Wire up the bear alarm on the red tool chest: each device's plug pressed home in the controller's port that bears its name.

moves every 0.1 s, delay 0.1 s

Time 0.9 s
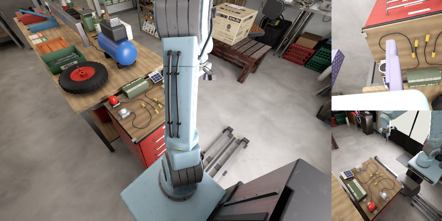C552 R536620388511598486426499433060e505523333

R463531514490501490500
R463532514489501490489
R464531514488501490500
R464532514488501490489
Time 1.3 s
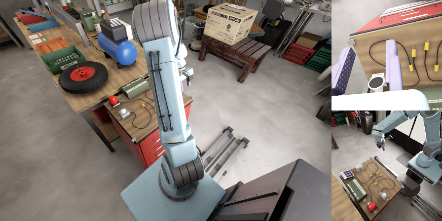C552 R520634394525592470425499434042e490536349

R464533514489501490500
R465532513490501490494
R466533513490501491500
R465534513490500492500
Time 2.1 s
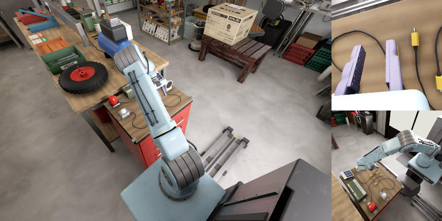C552 R491662406544572447423500436030e466575369

R480526508498500499500
R484522506
R488518505
R492514504
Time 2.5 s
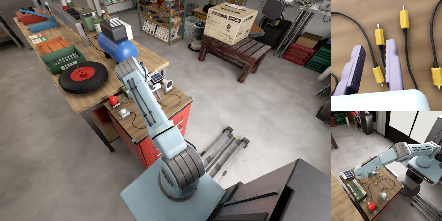C552 R483672409545571445423500436030e463586372

R496509502
R498503500
hold
hold
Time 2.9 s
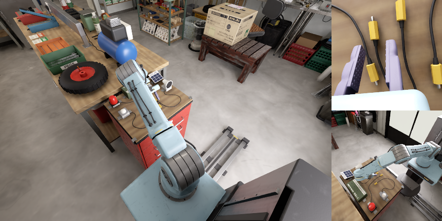C552 R482674410545571445423500436030e463589373

R501501500500500500497
R507504498500501500500
R513509495500503500495
R515512493
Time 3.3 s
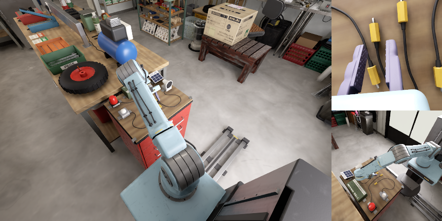C552 R485676409544571445422500438024e464589374

R513514493500502500500
R509513495
R506510498500500500496
R503506500
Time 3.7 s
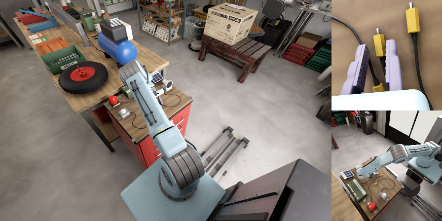C552 R489681406543571444421500439020e466590375

R502503501
hold
R501503500500500500480
hold
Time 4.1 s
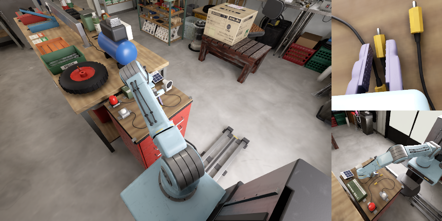C552 R490681407544571444421501439016e466591375

hold
hold
hold
hold
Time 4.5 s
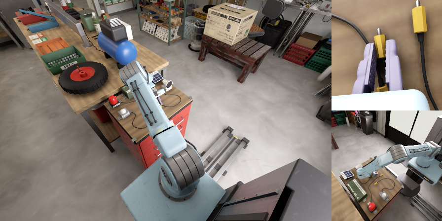C552 R490681407544571445421501439013e466591375

R494494501
R488485504500500502500
R483475508503500504500
R479469510507500507500
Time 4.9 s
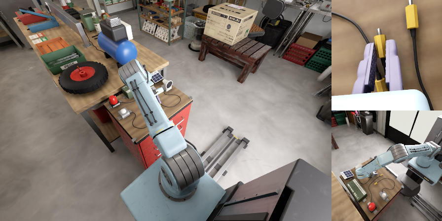C552 R486676409542573446421500439013e465587374

R474466513514500513500
R472466514520500518500
R471469513524500521500e508445475
R471474512525499522500e511448474
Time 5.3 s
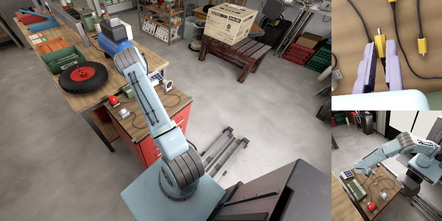C552 R474662414522592469421497438013e468566366

R473480511526499522500e516454476
R476484511526500522500
R476488510524500521500
R476490509523499520500
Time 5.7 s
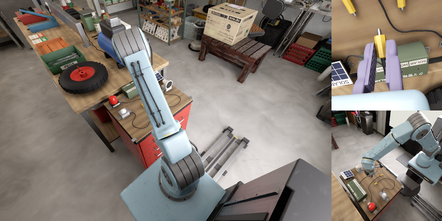C552 R462654420487599509424496436013e476549357

R480493508520500517500
R485495506516500513500
R487498505512500510500
R488499505511500509500
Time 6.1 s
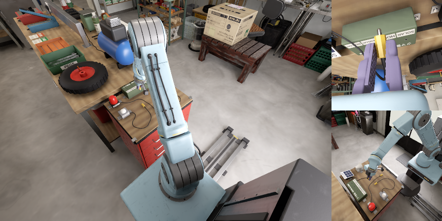C552 R455653422472591529424497435013e489544358

R488499505511500509500
R486501506511500509500
R483503507511500509500
R481504508512499509500
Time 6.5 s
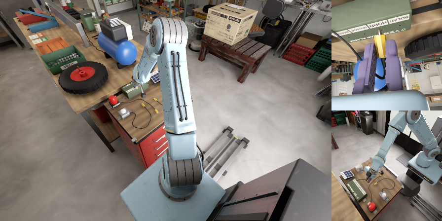C552 R448653425459579546425499434013e506549366

R480505509511500509500
R477509512508500507500
R475513513504500504500
R478514512
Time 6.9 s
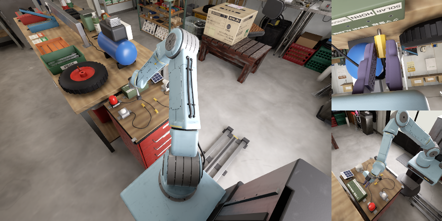C552 R439657429453571553425499434013e512561375

R483511511
R489507509
R492505506
R496502503
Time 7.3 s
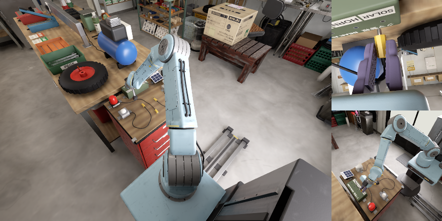C552 R433660433453571553425500434013e506566377

R499501501
hold
hold
hold
hold
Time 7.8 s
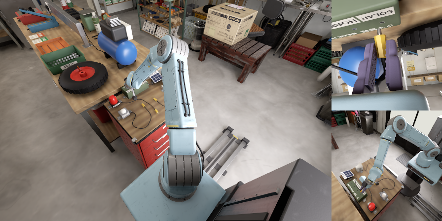C552 R433660434453571553425500434013e506566377

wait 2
R497501503
R494503505
R493504506
R495503504
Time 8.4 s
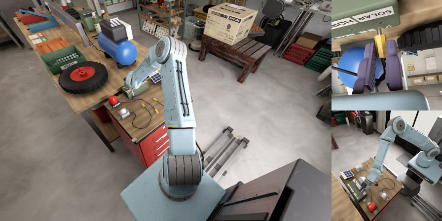C552 R431661435453571553425499434013e503567377

R498502502501500500500
hold
R500500500
hold
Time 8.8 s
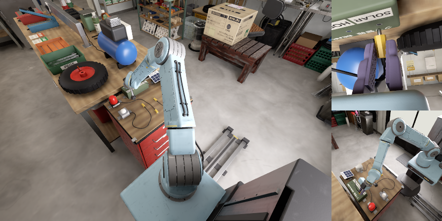C552 R431662436453570553425500434013e503568378

hold
R499501501
R498501501
R498503501
R499503500
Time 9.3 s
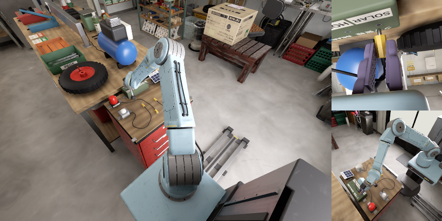C552 R430662436453570553425500434013e502569378

R500504500
R500505500
R500506500
R500509500
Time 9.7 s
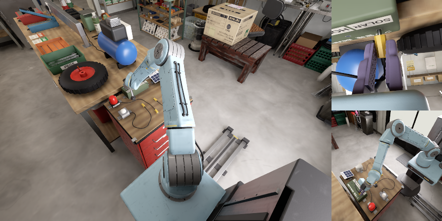C551 R430664436453570554425500434013e503570379

R500510500
R500512501
R500513501
R500511501
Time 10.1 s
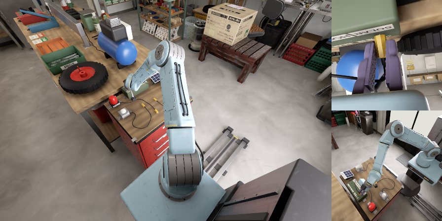C551 R430666436453569554425501434013e503572380

hold
hold
R500506500
R500502500
R500500500
